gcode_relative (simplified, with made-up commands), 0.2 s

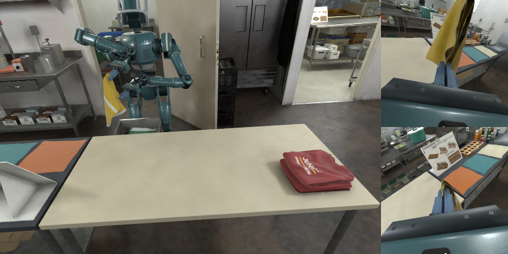R 540 -88 1139, 74 -51 -44, -57 -82 0, 3. L 513 -63 1008, 80 -56 -21, -57 -82 0, 3. Base. Camera 1708 356 1524, -85 0 -53, 2 100 -5

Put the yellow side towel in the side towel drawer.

T1 G91 G1 X0.0 Y0.0 Z0.0 A0.0 B0.0 C0.0 S0.0
T2 G91 G1 X-1.4 Y-1.9 Z0.5 A0.0 B0.0 C0.0 S16.0
